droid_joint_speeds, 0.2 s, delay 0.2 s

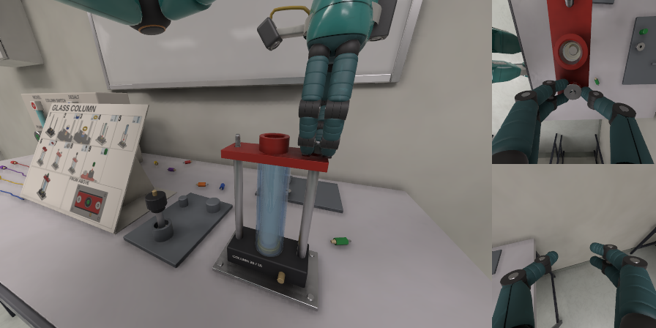R joints 62 83 -36 117 55 -55 139, 594 -293 1106, 84 15 -53, 18 -98 0, 48, tips 0 -33 145, 12 32 146, -12 32 147. L joints 91 63 -61 121 99 -96 -82, 381 152 1009, -1 1 -100, 94 34 0, 16, tips 0 18 145, 12 -16 147, -12 -15 146. Torso joints 469. Base. Head 46 21. Camera 173 67 1058, 65 67 -36, 72 -70 0

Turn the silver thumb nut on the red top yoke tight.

[0.00, 0.00, 0.00, -0.01, 0.00, 0.01, -0.01, 0.62, 0.000, 0.000, 0.000, 0.000, 0.000, 0.000, 0.000, 0.000, 0.000, 0.00, -0.01, 0.00, -0.01, 0.00, 0.00, 0.00, 0.79, 0.000, 0.021, 0.002, 0.000, -0.020, 0.001, 0.000, -0.021, 0.000, 0.000, 0.000, 0.000, 0.00, 0.00, 0.00]
